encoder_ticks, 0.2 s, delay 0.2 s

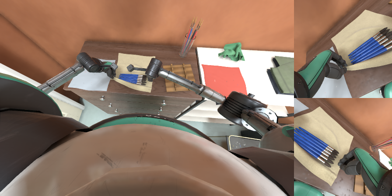R joints 42 18 -74 99 16 -84 70, 408 42 195, -13 0 -99, 99 4 -13, 0, tips 16 48 123, 25 51 126, 6 47 124, -10 41 63, -21 39 57. L joints -1 57 -21 117 32 -63 41, 400 284 193, -14 -1 -99, -99 -4 14, 0, tips 16 -43 123, 23 -54 125, 7 -53 124, -10 -43 56, -22 -42 51. Torso joints 355. Base. Head 9 66. Camera 72 9 719, 38 6 -92, 15 -99 0
2530,2253,1211,3179,2232,1091,2850,0,16,48,123,25,51,126,6,47,124,-10,41,63,-21,39,57,2037,2691,1809,3376,2407,1328,2510,0,16,-43,123,23,-54,125,7,-53,124,-10,-43,56,-22,-42,51,355,0,0,2048,2146,2797

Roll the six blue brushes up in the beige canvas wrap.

2535,2248,1218,3171,2246,1089,2841,0,14,45,123,25,50,126,5,50,126,-10,41,62,-21,41,56,2057,2685,1802,3367,2418,1309,2500,0,17,-58,117,22,-45,122,6,-47,121,-10,-43,56,-22,-42,51,355,0,0,2048,2144,2796
